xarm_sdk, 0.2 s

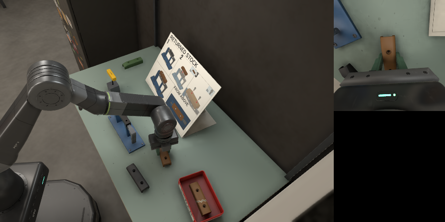R 679 128 16, 0 0 -100, 98 22 0, 35. Base. Camera 640 -331 865, 7 62 -78, 100 -8 2
arm.set_servo_cartesian([679.4, 128.0, 16.4, -180.0, 0.0, 102.5])
arm.set_gripper_position(272)
base.move(0.0, 0.0, 0.0)

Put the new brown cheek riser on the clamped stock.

arm.set_servo_cartesian([679.5, 128.1, 40.4, -179.9, 0.1, 103.0])
arm.set_gripper_position(196)
base.move(-0.2, 0.0, 0.0)
